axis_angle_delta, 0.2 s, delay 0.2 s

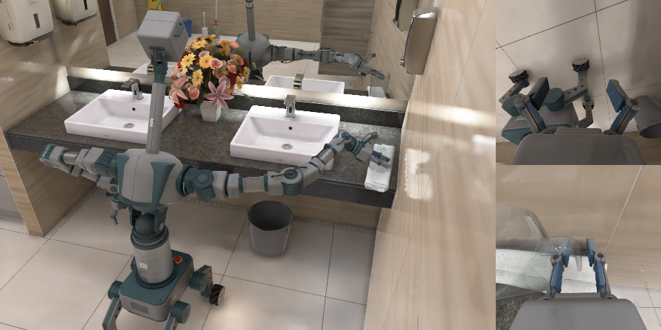R 507 -907 907, 13 -91 -40, -99 -12 -5, 29. L 233 333 442, 0 0 -100, 97 -23 0, 96. Base. Camera -1026 -830 1842, 78 28 -56, 34 -94 0

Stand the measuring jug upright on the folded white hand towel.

right position: -0.4 2.5 0.9
left position: 0.0 0.0 0.0; rotation: -0.95 -0.32 0.05 0.1
base: 0.0 0.0 0.0
